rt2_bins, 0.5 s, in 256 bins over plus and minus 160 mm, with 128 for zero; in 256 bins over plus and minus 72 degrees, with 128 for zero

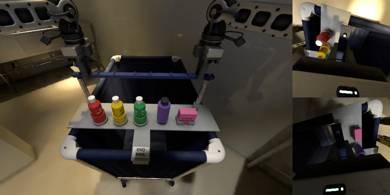R 537 -216 239, 0 0 -100, -100 3 0, 23. L 549 243 239, 0 0 -100, 100 -3 0, 23. Base. Head 0 42. Camera 124 0 486, 74 0 -67, 0 -100 0

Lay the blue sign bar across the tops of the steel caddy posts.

0 128 128 122 128 128 128 255 128 128 123 128 128 128 255 128 128 128 128 128
